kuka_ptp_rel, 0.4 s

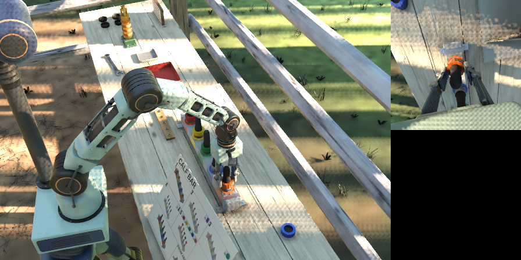R joints 6 38 21 101 -18 44 -81, 526 85 109, 0 1 -100, -97 -24 0, 46. Torso joints 396. Base. Camera 272 -948 1268, 11 75 -65, 98 -19 -5

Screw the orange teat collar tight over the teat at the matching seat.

PTP_REL {A1 -9.40, A2 -1.58, A3 -12.35, A4 0.27, A5 10.65, A6 -1.39, A7 43.36}
GRIP(42.9)
